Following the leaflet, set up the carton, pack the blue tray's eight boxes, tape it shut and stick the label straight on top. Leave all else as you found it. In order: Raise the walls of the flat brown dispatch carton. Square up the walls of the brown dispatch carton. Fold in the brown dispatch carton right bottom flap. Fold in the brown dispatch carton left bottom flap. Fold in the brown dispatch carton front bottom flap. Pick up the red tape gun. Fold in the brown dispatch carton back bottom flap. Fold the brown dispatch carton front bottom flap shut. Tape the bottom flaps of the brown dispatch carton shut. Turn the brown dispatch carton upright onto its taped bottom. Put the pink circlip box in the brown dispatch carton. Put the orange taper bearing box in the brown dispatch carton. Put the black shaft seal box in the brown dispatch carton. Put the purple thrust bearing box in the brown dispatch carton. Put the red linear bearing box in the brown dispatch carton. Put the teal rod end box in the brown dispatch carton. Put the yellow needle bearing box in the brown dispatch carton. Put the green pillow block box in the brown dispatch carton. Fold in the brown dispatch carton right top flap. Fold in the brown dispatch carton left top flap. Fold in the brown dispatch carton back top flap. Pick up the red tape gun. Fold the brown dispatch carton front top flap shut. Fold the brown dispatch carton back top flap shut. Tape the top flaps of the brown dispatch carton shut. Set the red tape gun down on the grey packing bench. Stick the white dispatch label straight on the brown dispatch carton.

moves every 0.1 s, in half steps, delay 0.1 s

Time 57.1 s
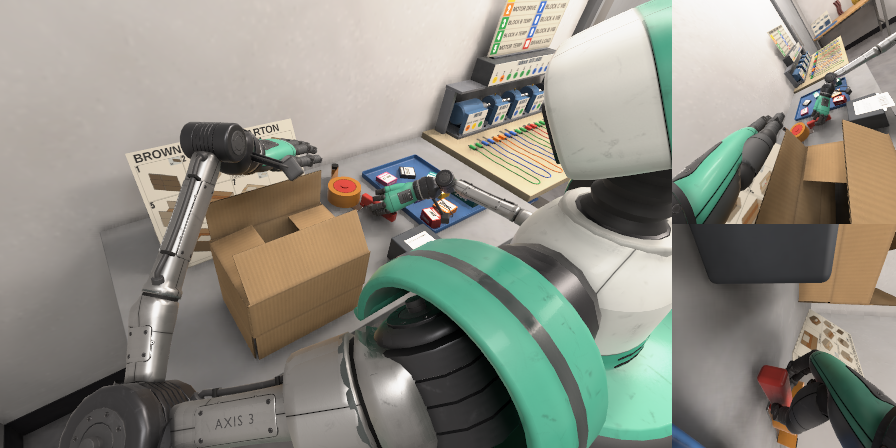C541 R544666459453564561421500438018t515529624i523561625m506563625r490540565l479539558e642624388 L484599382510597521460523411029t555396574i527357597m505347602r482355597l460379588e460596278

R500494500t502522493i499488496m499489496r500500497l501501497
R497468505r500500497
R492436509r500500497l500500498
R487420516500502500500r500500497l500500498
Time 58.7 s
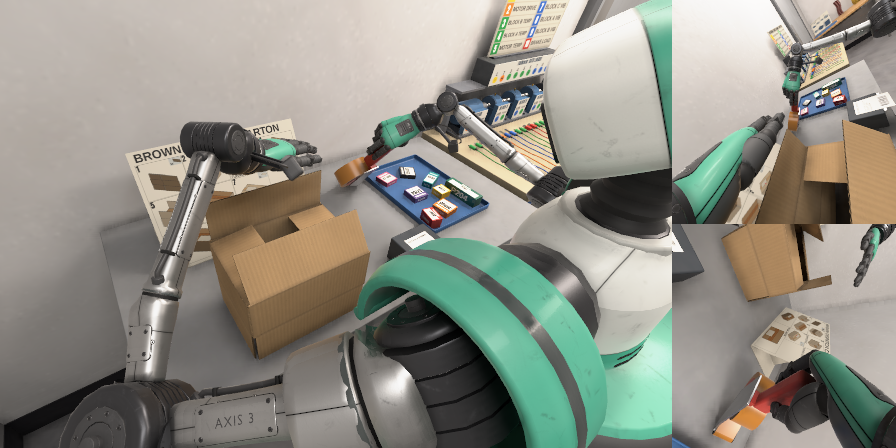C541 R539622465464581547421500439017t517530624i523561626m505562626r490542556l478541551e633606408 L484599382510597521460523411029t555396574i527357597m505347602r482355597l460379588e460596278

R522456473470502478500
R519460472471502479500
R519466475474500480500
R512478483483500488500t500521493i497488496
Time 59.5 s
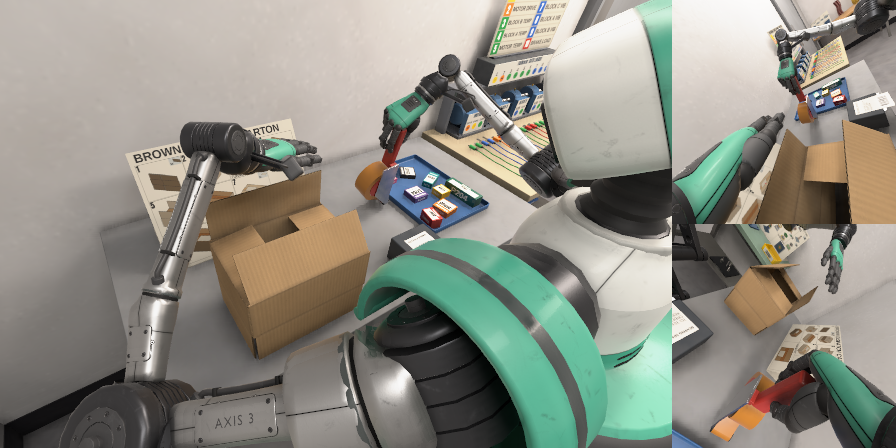C541 R546611456484597521421500439017t517530624i524561625m505562626r490542556l478542551e627597414 L484599382510597521460523411029t555396574i527357597m505347602r482355597l460379588e460596278

R498476501489500493500t502537482i497479491m500481489
R498456501482500486500t502539481i496478491m500480489
R496444501476500483500t502539480i495477490m498479488r500501500
R496448501476500483500i496478491m494479489
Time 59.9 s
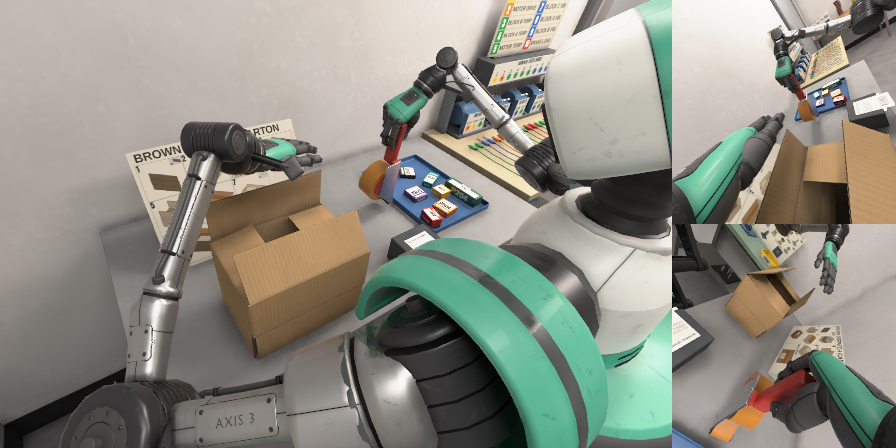C541 R546606456491599512421500439016t517530624i523560625m511561625r490542556l478542551e619591417 L485599382510597521460523411029t555396574i527357597m505347602r482355597l460379588e460596278

R497466500486500488500
R500484500
Rt505541480i494481492
R502496499
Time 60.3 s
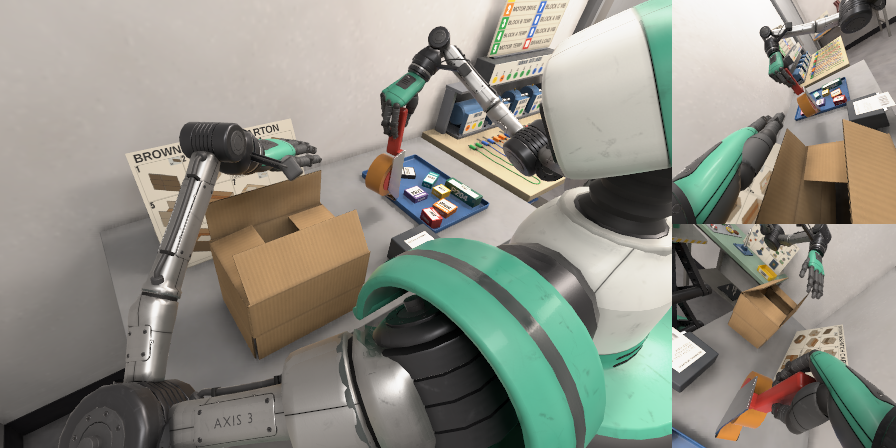C541 R545601456498600503421500439015t514529624i528557625m511561625r490543556l478542551e614586418 L484599382510597521460523411029t555396574i527357597m505347602r482355597l460379588e460596278

Rt508538482i494484493m494479489
Rt507532487i496487494m494483491r500500499
Rt506527490i497488495m497485492
Rt503524492i497488496m502490495
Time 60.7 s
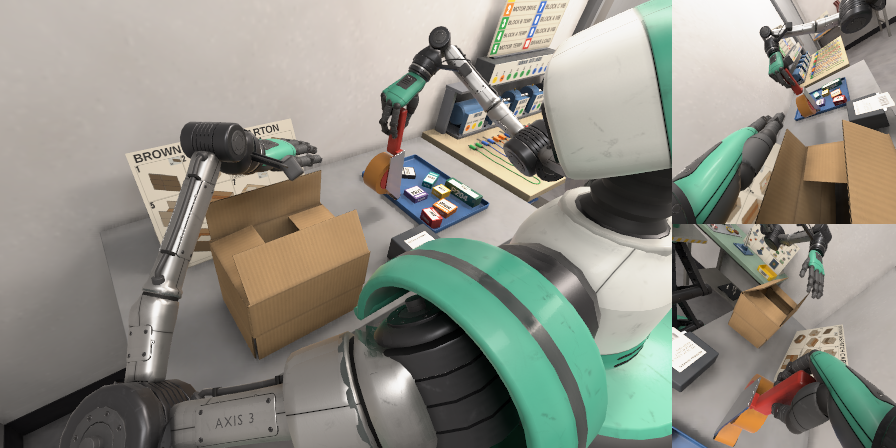C541 R546601456498600503421501439016t516529624i524560626m503560625r490543556l478541551e615586418 L484599382510597521460523411029t555396574i527357597m505347602r482355597l460379588e460596278

Rt501521493i498489496m501491496
Rt500520494m500492496
Rt500518494i499490496m500492496
Rt500517495
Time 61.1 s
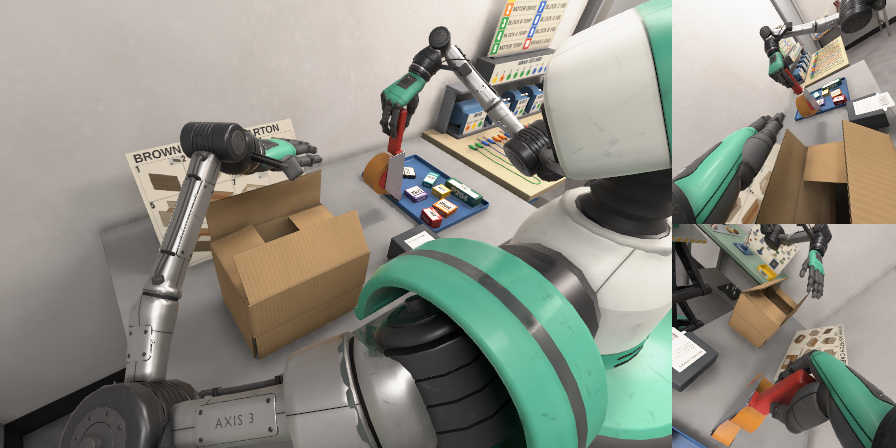C541 R546601456498600503421501439017t517529624i524561626m506561625r490543556l478541551e615586418 L484599382510597521460523411029t555396574i527357597m505347602r482355597l460379588e460596278

Ri499491497
Rt500516495
Rt500516496m499493497
Ri498492497
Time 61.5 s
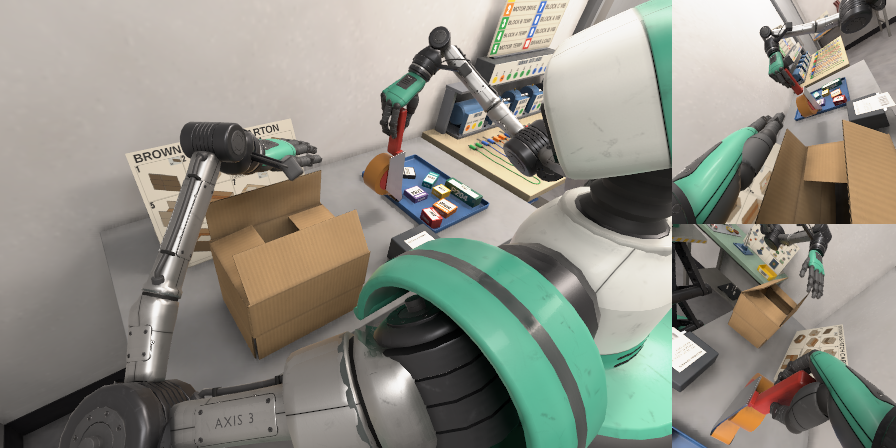C541 R546601456498600503421501439017t517529624i524561626m507561625r490543556l478541551e615586418 L484599382510597521460523411029t555396574i527357597m505347602r482355597l460379588e460596278

Rt500515496
hold
R500496497
hold
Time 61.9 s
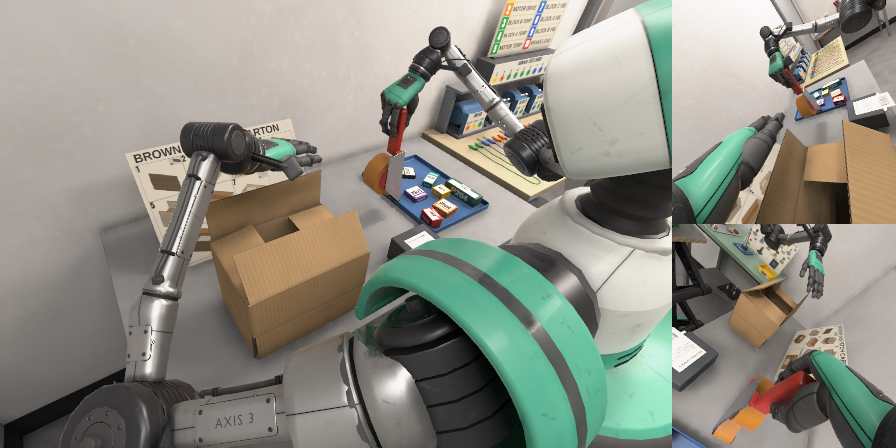C541 R546601456498600503421501439017t516529625i524561625m506561625r490543556l478541551e615586418 L484599382510597521460523411029t555396574i527357597m505347602r482355597l460379588e460596278

hold
hold
Rt501524492i498488496m500489495r500500501l500500501
Rt502533486i497483493m499484492
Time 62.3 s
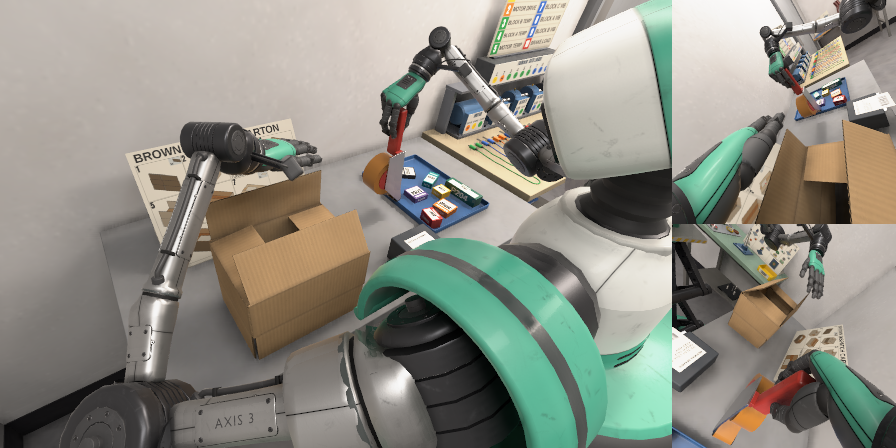C541 R546601456498600503421501439017t516529625i524561625m506561625r490543556l478541551e615587418 L484599382510597521460523411029t555396574i527357597m505347602r482355597l460379588e460596278

Rt503533486
Rt503533486i497482493m499483492r500500499
Rl500500499
hold
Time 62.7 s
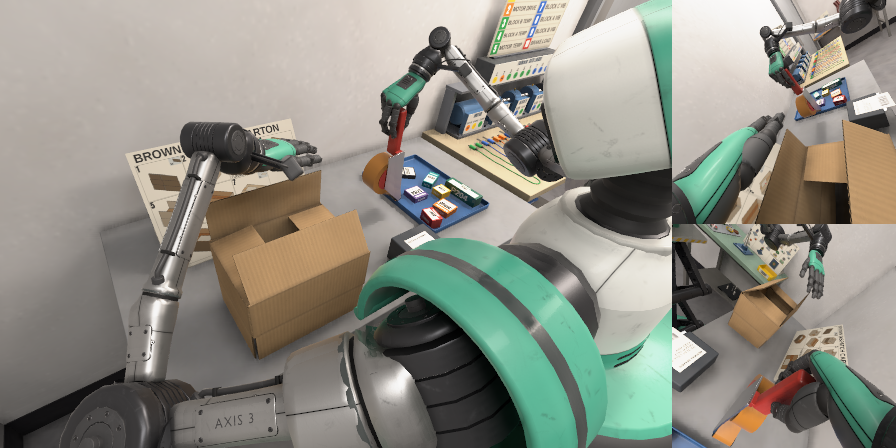C541 R546601456498600503421501439016t516530624i523561625m505561625r490543557l478541552e615587418 L484599382510597521460523411029t555396574i527357597m505347602r482355597l460379588e460596278

hold
R527468499490500513500t504539481i496478491m500480489e531488504
R554440501480502523500t504541480i496477490e552482505
R571426503477502529500m500479489e558482503
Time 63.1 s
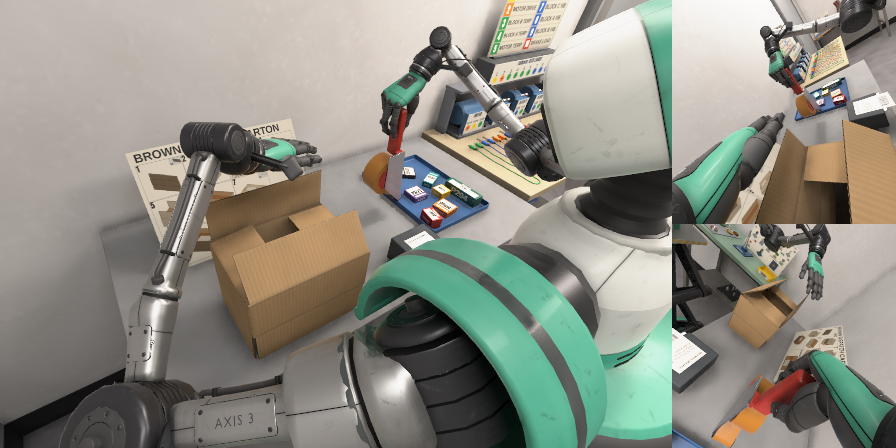C541 R547599456495600501421497439016t516530624i523561626m505561625r490543556l478541551e617586418 L484599382510597521460523411029t555396574i527357597m505347602r482355597l460379588e461596278

R570428501476502531500m499480489e553486499
R567428501476502531500t503540479i502475489e546490497
R565428502475502530500t500540479i503473488m505484490e538492496
R564432501477500529500
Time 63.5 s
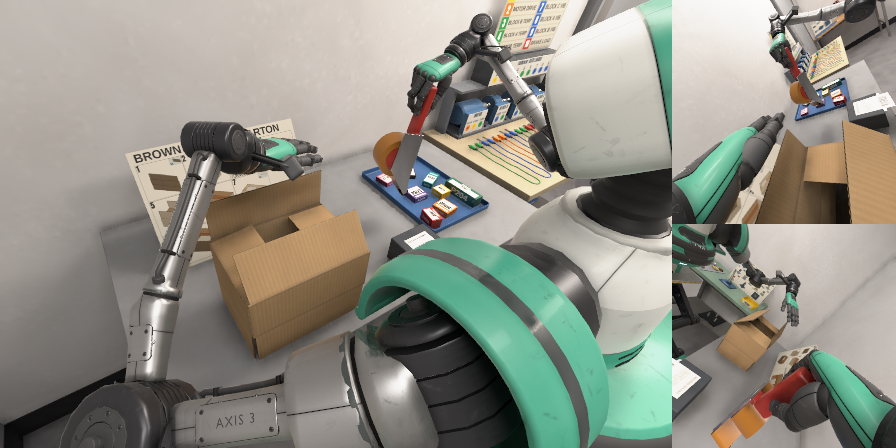C541 R560584456474595485424470443014t519531624i517562626m500557624r490543556l478541551e628583418 L485599382510597521460523411029t555396574i527357597m505347602r482355597l460379588e461596278

R564432501478502530500t497540480i500474488
R566432499476502531500t498540480i498476489m495480489
R567432501476502531500t502540480i496479491
R564432501478500533500t510539481m494476487
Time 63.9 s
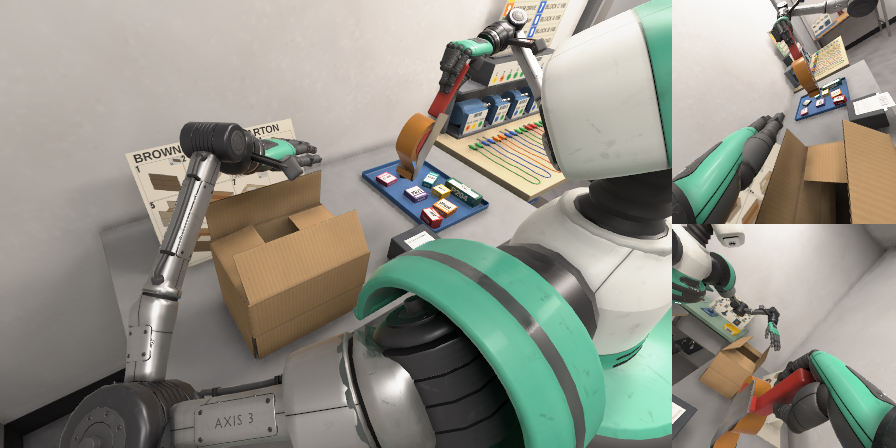C541 R573570456454584471432446451015t509531623i523559625m511563626r490543556l478541551e634582417 L484599382510597521460523411029t555396574i527357597m505347602r482355597l460379588e460597278

R560436499479500532500t513539481i500478490
R547450499483502524500t513539481i497481491m496475486
R533466500487502516500
R517482499493500508500t513540481
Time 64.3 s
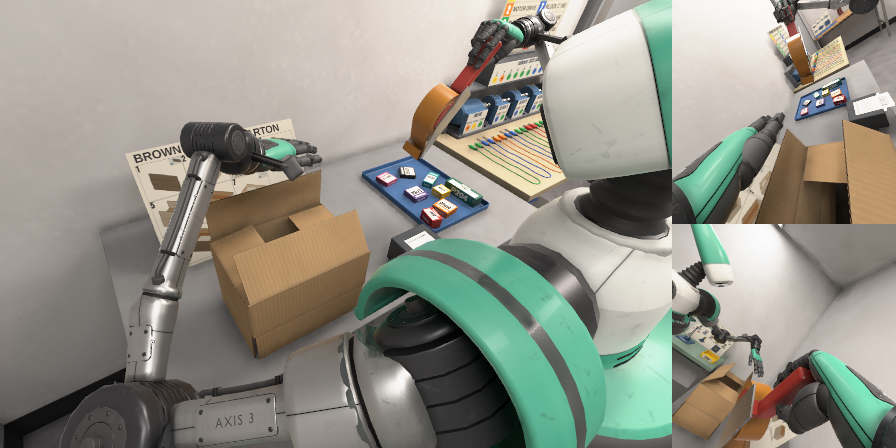C541 R585557455438568461445427460015t508531623i525558625m507563626r490543556l478541551e638582416 L485599382510597521460523411029t555396574i527357597m505347602r482355597l460379588e460597278

R504492499
Rt514540480
R499498498498500504500
hold
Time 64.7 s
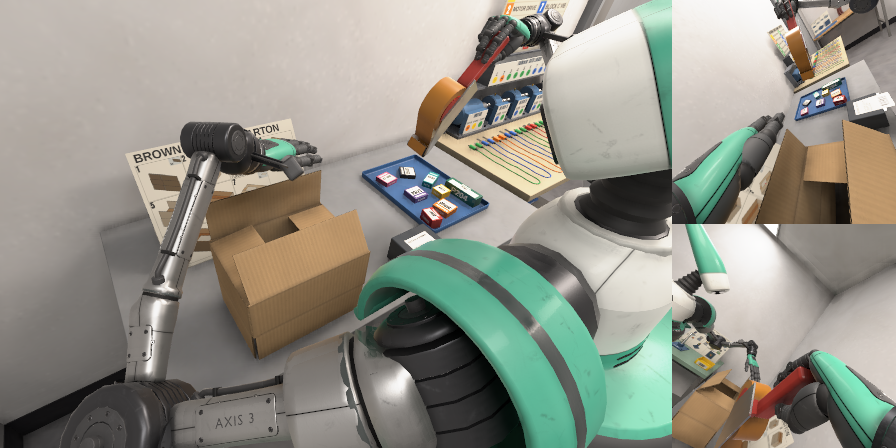C541 R587555455436566459447424462015t511531624i525559625m508563626r490543556l478541551e638582416 L484599382510597521460523411029t555396574i527357597m505347602r482355597l460379588e460597278

hold
hold
B498505500
B494515500
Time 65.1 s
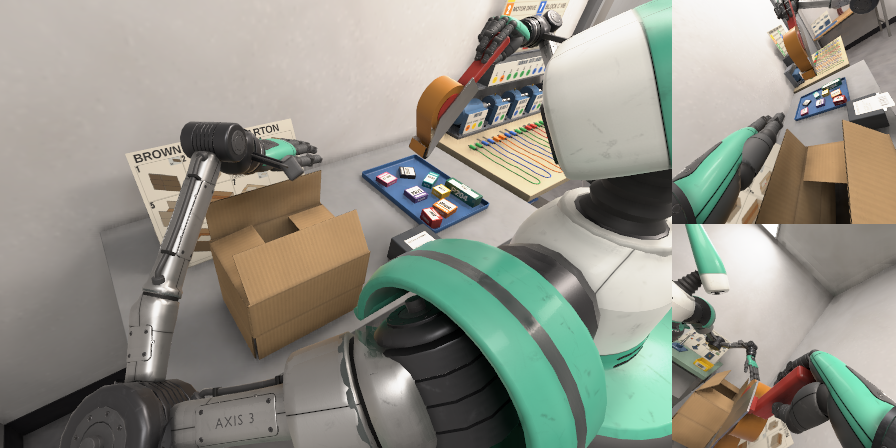C541 R587555455436565459447424462016t514530624i525560626m508562626r490543556l478541551e638582416 L485599382510597521460523411029t555396574i527357597m505347602r482355597l460379588e460597278

Rt510541479i495478490 B490525500
B487533499
B484540499
Ri490481491 B482545499
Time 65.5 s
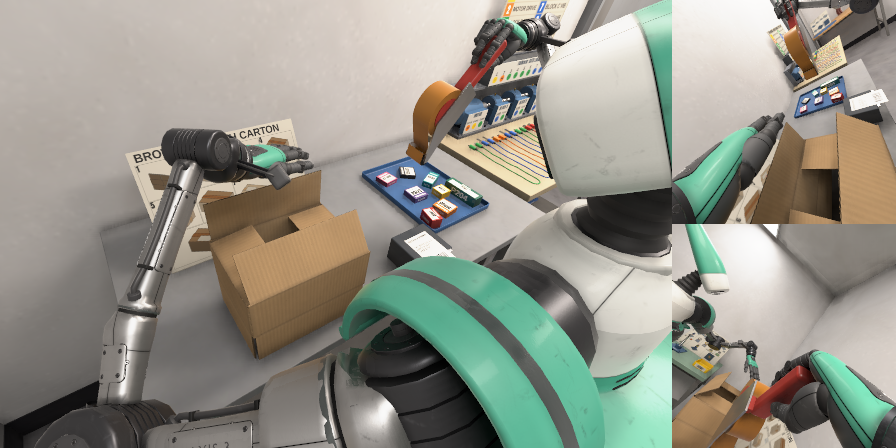C541 R582555448436565459447424462016t517529624i530558625m508561626r490543556l478541551e633582408 L479599374510597521460523411029t555396574i527357597m505347602r482355597l460379588e455597270

B482546500
B483544499
Ri495477489m498480488 B484540499
Rt500541480i497476489m499485491 B486534500
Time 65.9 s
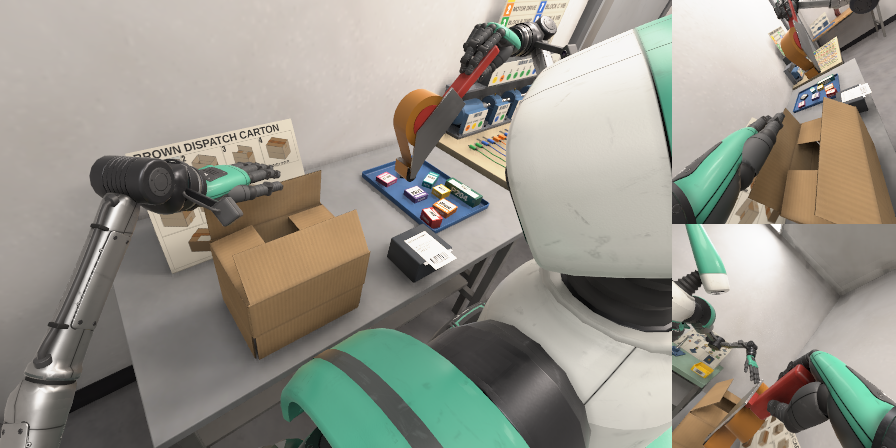C541 R570554430436565459447424462015t523529624i523561626m506557624r490543556l478541551e622582391 L468599357510597521460523411029t555396574i527357597m505347602r482355597l460379588e444597253

Rt497542480 B490526500
R505498503 B494516500
Rt495542480m495485491
hold
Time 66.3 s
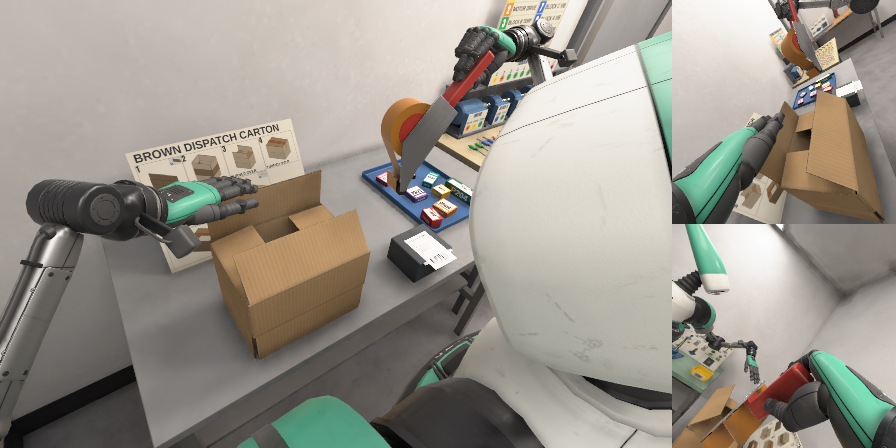C541 R564554419436565460447424462014t527529624i522560625m509555623r490543556l478541551e616582381 L461599346510597522460524411029t555396574i527357597m505347602r482355597l460379588e437597243

Rt492542480m496487493
hold
Rt491541480m499489494
Rt493541479i500476489m503491495
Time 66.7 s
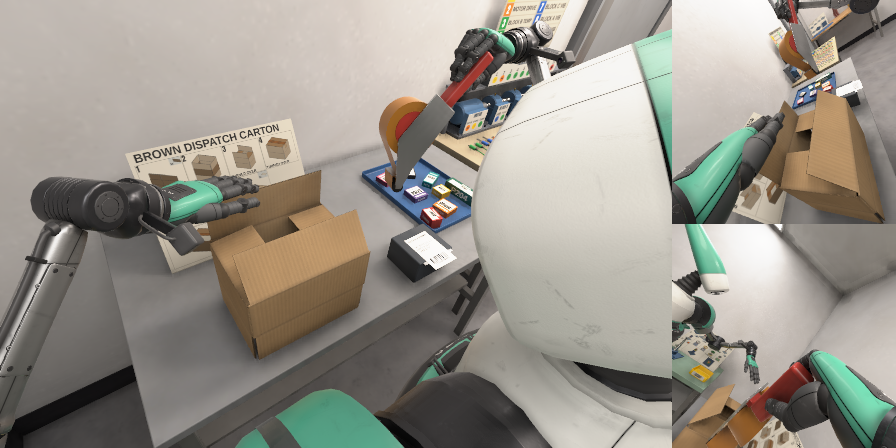C541 R564555421436565459447424463013t524529624i519561625m502554623r490543556l478541551e615582381 L462599347510597521460523411029t555396574i527357597m505347602r482355597l460379588e437597243

Rt492541479
Rm500487492
Ri496479491m499481490
Rt505541480i496482492m500477487
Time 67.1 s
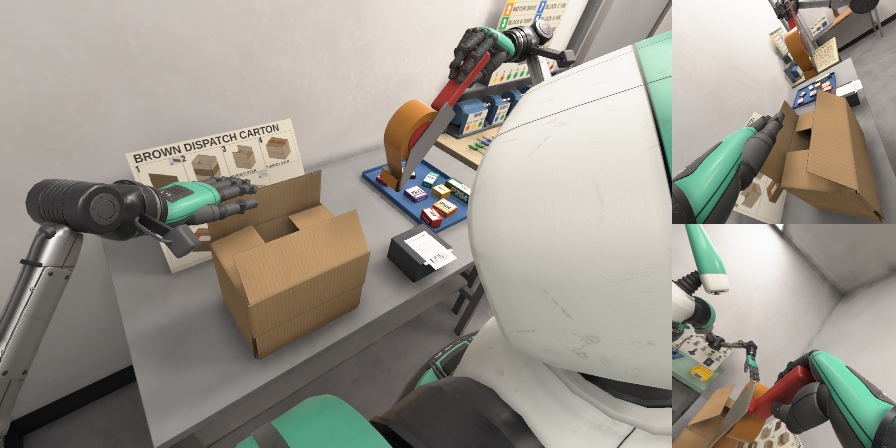C541 R564554420436565459447424462016t512530624i524558625m505563626r490543556l478541551e615582381 L461599347510597521460523411029t555396574i527357597m505347602r482355597l460379588e437597243

Rt509540482i498484493m502477488 L500500500
Rt509535485i499484493m503480490 L521504527502492499500
Rt507532488i498488495m502482491 L549508563504482499500
Rt506530489i497490496 L567510585506476501500
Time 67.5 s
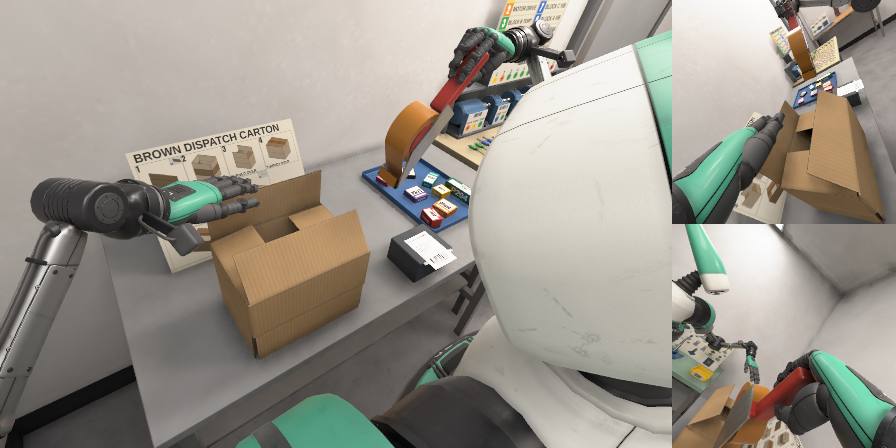C541 R564554420436565459447424462016t510529624i525557625m505563626r490543556l478541551e615582381 L463599349510597521462524411029t555396574i527357597m505347602r482355597l460379588e437597245

Rt507529490m501483492 L570512592506476501500
Rt507528490i498490496m500484492 L570512590507474499500
Rt507528491 L569512588507474499500
Rt506527491i498490496m500485493 L569510588507474499500
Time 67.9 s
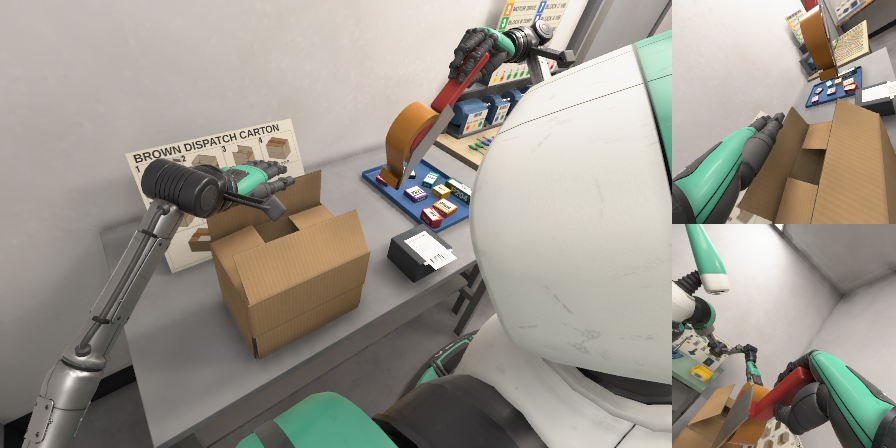C541 R564555420436565459447424462017t511528624i524558625m505562626r490543556l478541551e615582381 L476602367506596526478526406029t555396574i527357597m505347602r482355597l460379588e441602263

Ri498491497 L569510588507476499500
Rt506527491 L558510571507480499500
L541510549506486501500
L520526525503492500500
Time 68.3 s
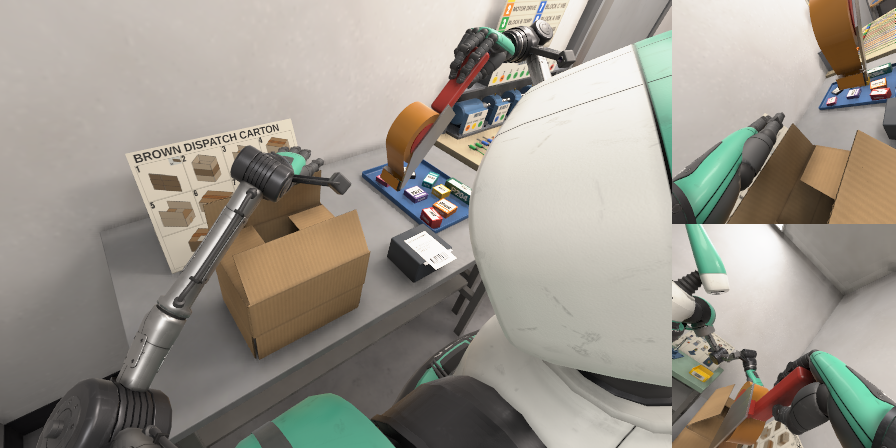C541 R564555420436565459447424462017t513528624i524558625m506562626r490543556l478541551e615582381 L489605385502596529494530405029t555396574i527357597m505347602r482355597l460379588e450605282

L506550508
L500558500
Rt505526491m499486493 L500544497
L509526488
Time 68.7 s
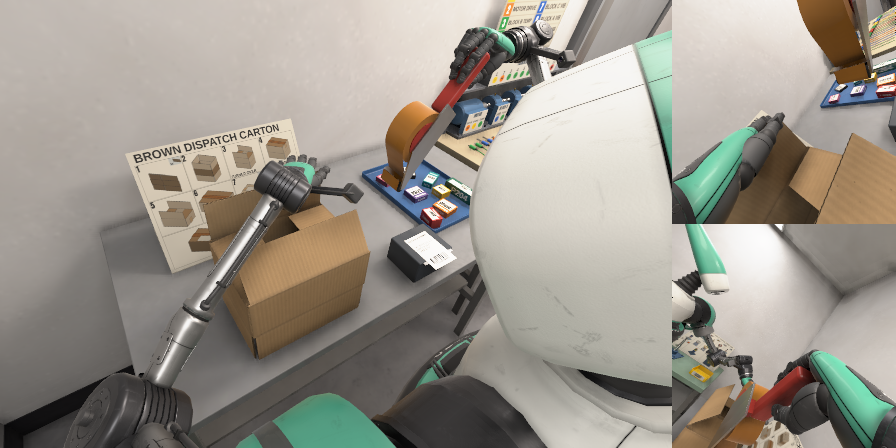C541 R564554420436565459447424462017t514528624i524559625m506561626r490543556l478541551e615582381 L492613388501595530497530405030t555396574i527357597m505347602r482355597l460379588e453608282

L517510474
L523506464
Rm499487494 L524508463
L521514465500500500500
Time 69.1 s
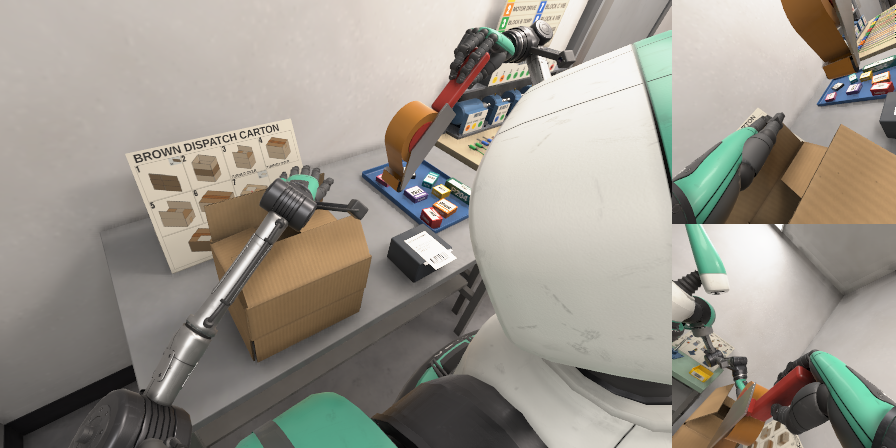C541 R564555420436565459447424462017t515528624i525559625m506561626r490543556l478541551e615582381 L495617384501595531497531405030t555396574i527356596m505347602r482355597l460379588e453611279

L520520467
L521526468
L519532470i501503504
L512546480497500500500l500499498
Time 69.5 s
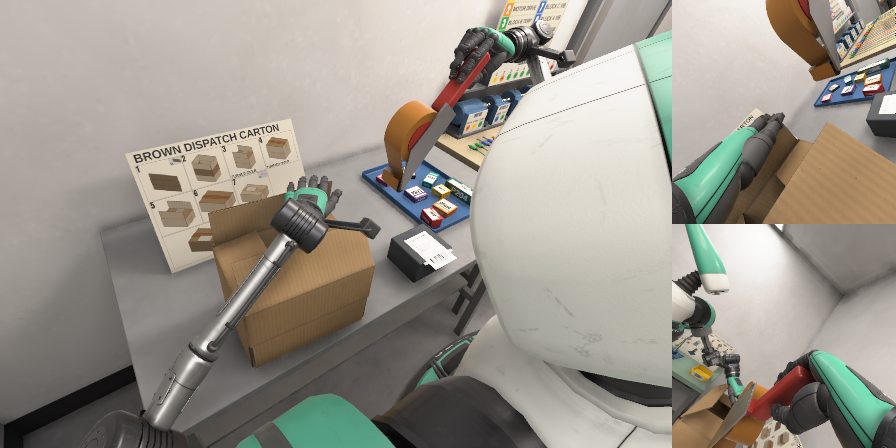C541 R564554420436565459447424462017t515528624i524559626m505561626r490543556l478541551e615582381 L499619377501594533498533406032t555396574i526353592m505346602r482355597l460378586e454614274

L505560493497500500500
Rt505526492i497489496m500488494 L501572502494500499500i501506508m499502502l500501500
L497578505493500498500l501503503
L498590504492500499500t501500500i501507509m499502502l500502500e505514478
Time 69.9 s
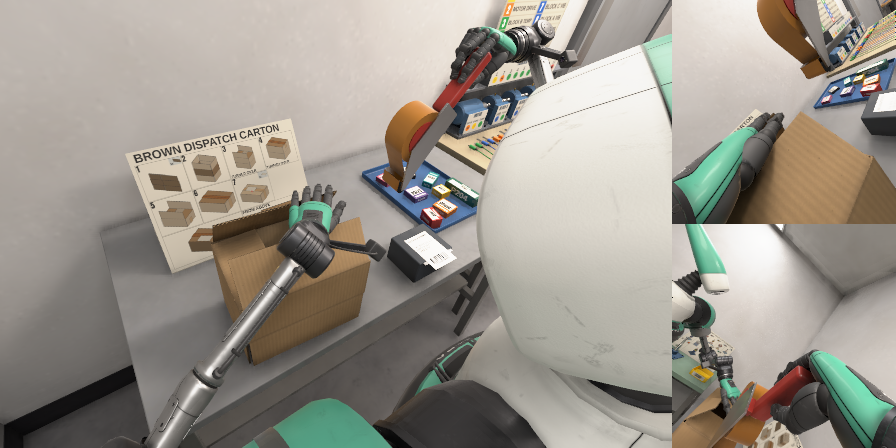C541 R564554419436565459447424462017t515528624i524559626m506561626r490543556l478541551e615582381 L501623375500592538498538408032t554396574i527352590m505345600r482355597l460376583e455618269

L498602504492500499500i500508510l500504503e507518477
L495574507t504502502i499509511l499502500
L497562502497500500500i498508510l499499500
L499544498i498508509m500499500l500498499
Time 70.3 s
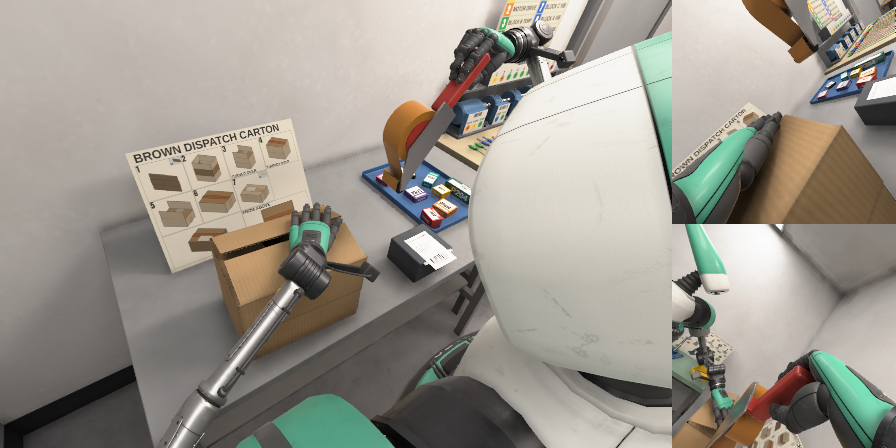C541 R564555420436565459447424463017t517527625i523559626m506560625r490543556l478541551e615582381 L501637376501592539498539408028t553394573i529356596m504347602r482355597l461379586e456621265

Rt502527491 L499530498t501502502i498508509m501500500
Lt503503503i498508509
Lt505503503i498507507
hold
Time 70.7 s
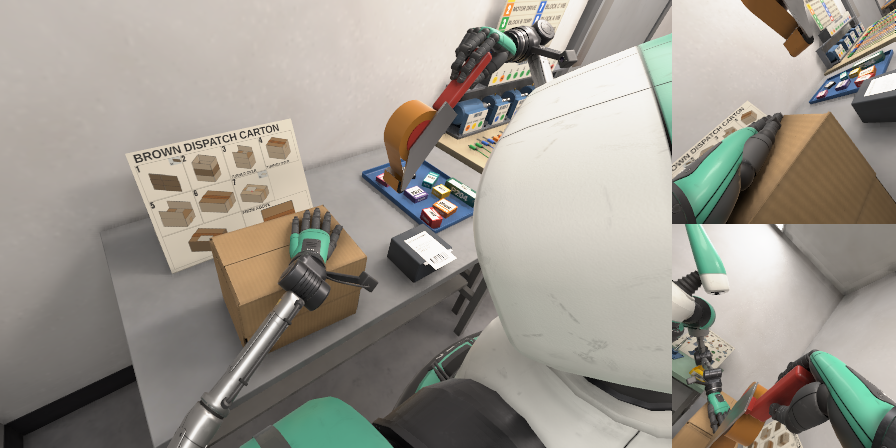C541 R564554420436565459447424462017t517527625i523559626m506560625r490543556l478541551e615582381 L502640376502591541498541409029t553395574i528356596m504346601r482354597l460377585e457622262

Lt505503502i497506507m501501502
Li497508508m501502502
R500500503 Lm501502503
R498500504t501527491 Lt505503501i496509508
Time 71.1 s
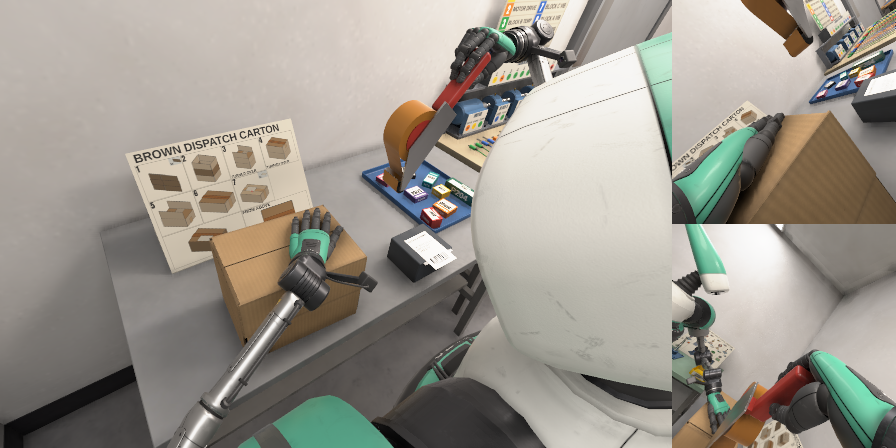C541 R564554420436565459447424462017t517527625i523559626m506560625r490543556l478541551e615582381 L501640376502591541498541409030t555396575i528356596m504345601r482354597l460377585e457622262

hold
Lm500503502
Lm500503503
R487498493t503534486i498485494m499486492 Lt503502501i495507508m500502502
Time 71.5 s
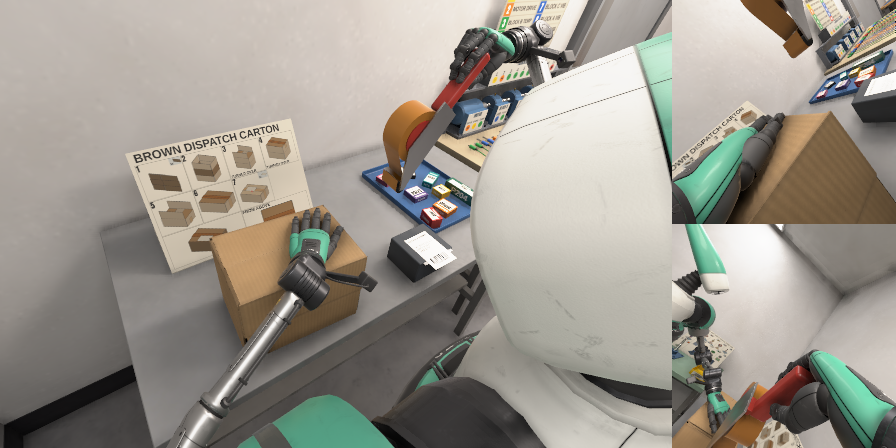C541 R564555420436565459447424462017t516527625i523559626m506560625r490543556l478541551e615582381 L501640376502591541498541409030t556396575i528357597m505346601r482354597l460377585e457622262

R452498469498502501500t503536485m499485492 Lm500502502
R422498449496502501500
R410498441496504501500 Lm501503503
R410496441496504501500e499536488
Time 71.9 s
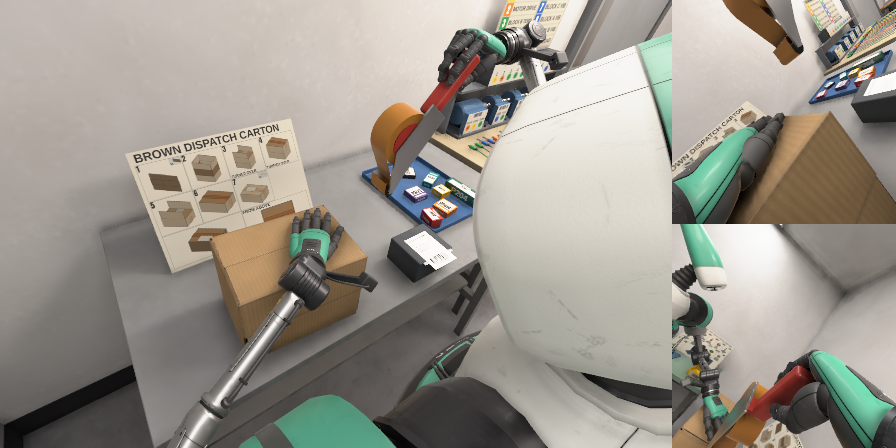C541 R555555414436565460446424463017t516528625i524559626m505560625r490543556l478541551e615587380 L502640376502591541498541409030t555397575i527357597m504346601r482354597l460377585e457622262

R410498441496504501500e495530491 Lm501503504
R410498441495504504500e489528493 Lt504501500
R410500441
R410498441498504504500
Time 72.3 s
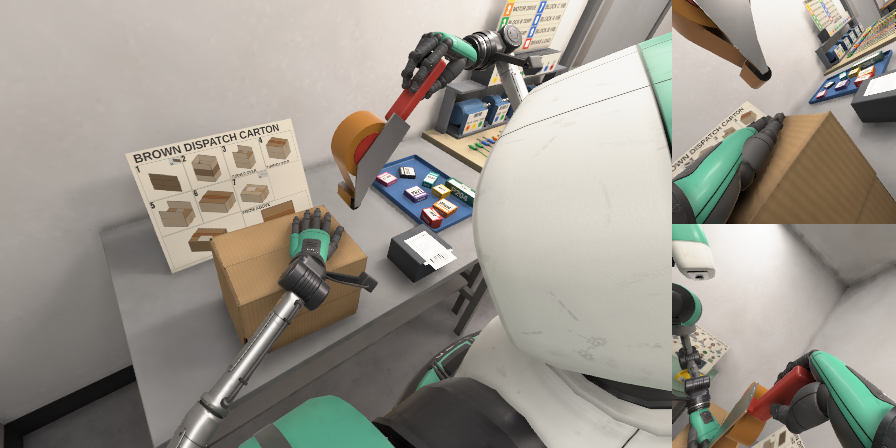C541 R537554402435565460445424466017t516528625i524559626m504560625r490543556l478541551e614593378 L502640376502591541497541409030t556396574i527357597m504346601r482354597l460377585e457622262

R409498442 Lt503502501
R409498442497504502500i496484493m501485492 Li495508507
R410498441497506502500 Lt502502501
R410498441e468506502 Li495507507
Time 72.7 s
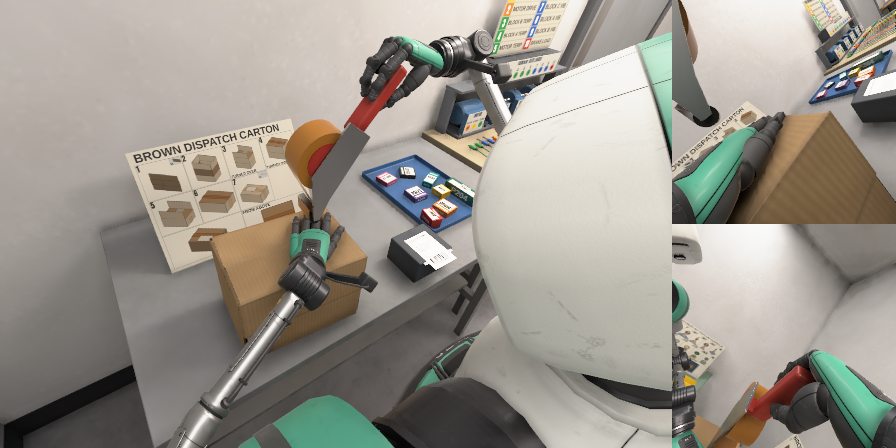C541 R518554389434565461444424467017t516528625i524559626m505560625r490543556l478541551e608597378 L502640376502591541497541409030t557396574i527357597m504346601r482354597l460377585e457622262

R410498441500504503500 Lt502502502i495508508m501504504
R409498442500504503500
R409500442502504499500 Lt500500502i496507508
R407500443503504495500 Lt502501501
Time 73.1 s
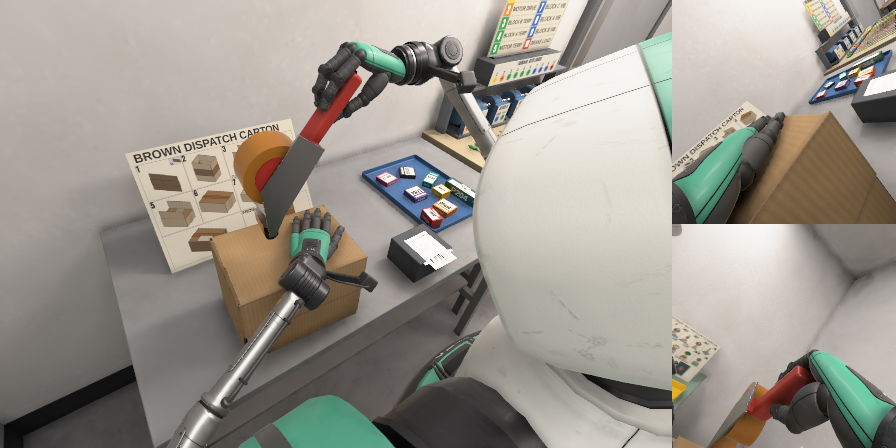C541 R499554377434565463443424469017t516528625i523559625m507560625r490543556l478541551e600597379 L502640376502591541497541409030t557397574i526357597m504347602r482354597l460377585e457622262

R405504445505504491500 Lt501501501i496507507
R404506446507504487500 Lt503502501i496507506
R405508447509502483500
R404510449511502481500 Lt501501501i496507507
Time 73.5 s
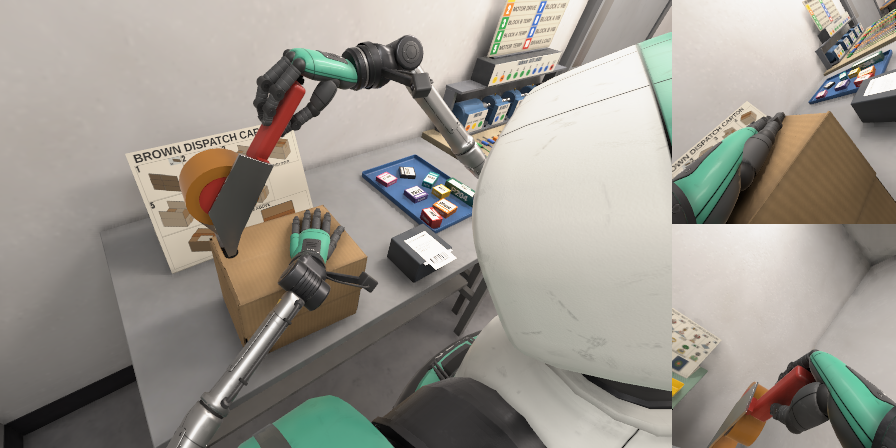C541 R480556365439572467436431467017t516528625i523559625m507560625r490543556l478541551e586592380 L502640376502591541497541409030t556396574i526357597m504346602r482354597l460377585e457622262

R404514449511502479500e419440495
R406522449514502476500
R413536454515502473500
R421552458516502472500 Lt500501502m502504505
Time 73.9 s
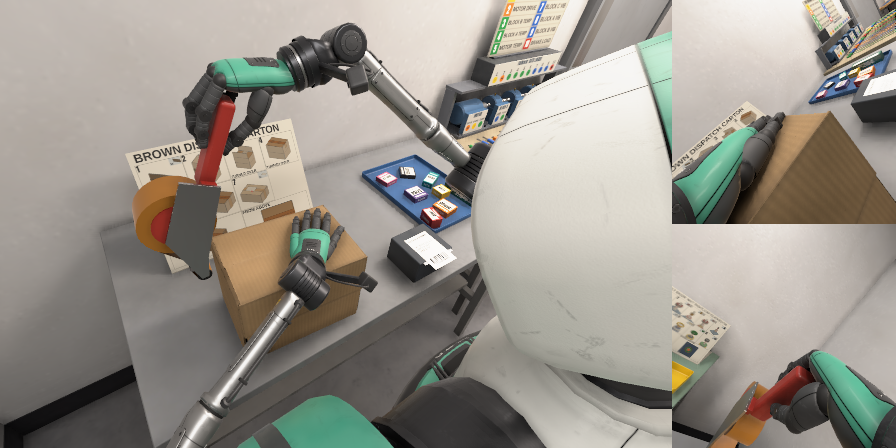C541 R461560354452584474426446461016t516528625i523559625m507560625r490543556l478541551e569581379 L502640376502591541497541409030t556396574i526357597m504346601r482354597l460377585e457622263

R432566462518502471500
R445566469516502472500
R461550480513502477500 Lt501501501
R477530490507502487500
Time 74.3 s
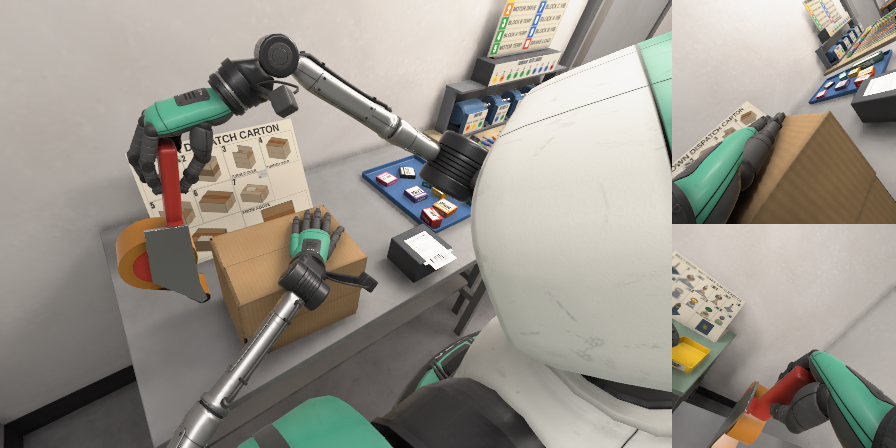C541 R447573345472595485416468456016t516528625i523559625m507560625r490543556l478541551e555574372 L502640376502591541497541409030t556396575i526357597m504346602r482354597l460377585e457622263

R490512497
Li497506507
R500498503501500502500
R500498503
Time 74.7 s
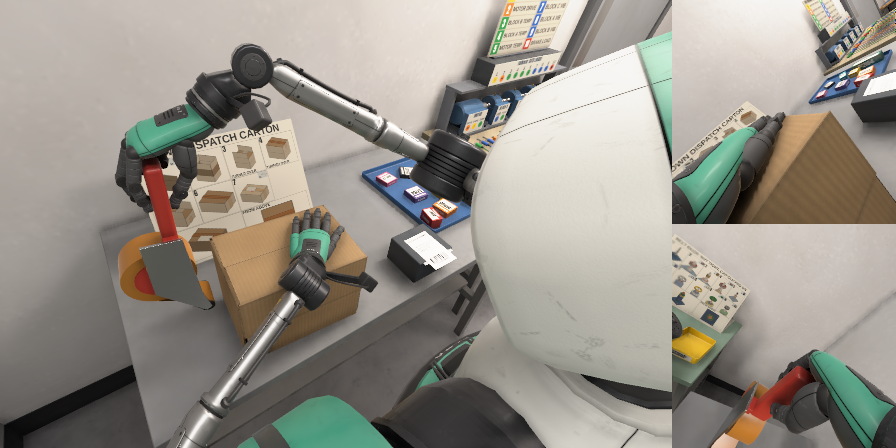C541 R445578344478597488414475456016t516528625i523559625m507560625r490543556l478541551e551572370 L502640376501591541497541409030t557396574i526357597m504346602r482354597l460377585e457622262

R504498505502500496500
R516496513506502488500 Li497506506m501504504
R525496521508502481500 Li497505506
R528496526508502478500
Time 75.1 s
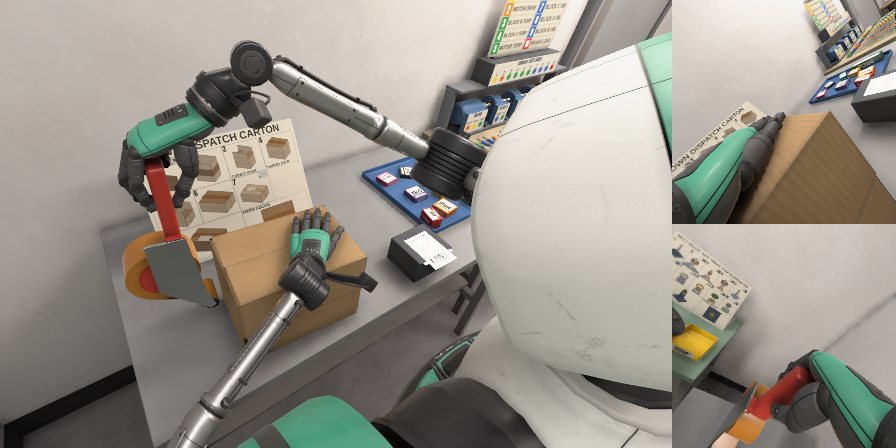C541 R446578345481598490413479456016t516528625i523559625m507560625r490543556l478541551e551571370 L502640376502591541497541409030t557396574i527357597m505346602r482354597l460377585e457622262

R528498526508500478500 Lt500501501i497507507m501505505
R528498526510502477500t502536485i498485494 Li497510510
R525498521508502478500 Lt500501501i497509509
R514498512i499487496m499488495 Lt500501501i497506506
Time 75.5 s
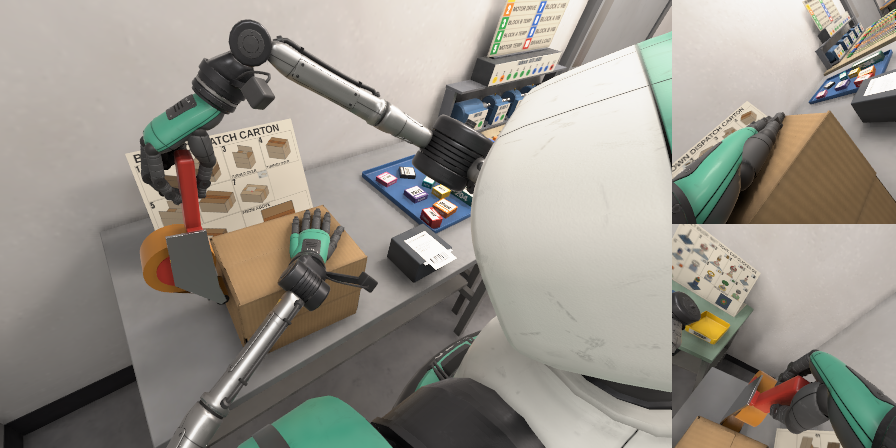C541 R452578350496600497410495456016t515527625i523558624m507558624r490543556l478541551e551566370 L502640376502591541497541409030t556396574i527357597m504347602r482354597l460377585e457622262

Li497506506
R502498503t503535485i498486494m498485493 Lt501501501i497506505
Lt499500502i497506505m501505505
R502492503 Lt502501501
